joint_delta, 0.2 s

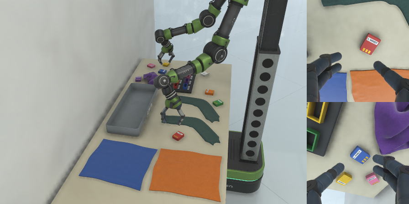R joints -14 26 51 -20 -108 -17, 570 -159 112, 16 -11 -98, 83 55 7, 53, tips 0 -34 145, 12 36 146, -12 36 146. L joints 41 17 65 -33 -103 -48, 384 569 111, 4 11 -99, -99 14 -2, 60, tips 0 39 145, 12 -39 147, -12 -39 147. Torso joints 828. Base. Camera 151 1810 1080, 22 -80 -55, -97 -23 -4

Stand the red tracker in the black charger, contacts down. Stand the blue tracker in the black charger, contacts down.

R486466544432539430504t500496501i500501501m500501501 L492446561468542487483t500495500i500504500m500504500 B500500500
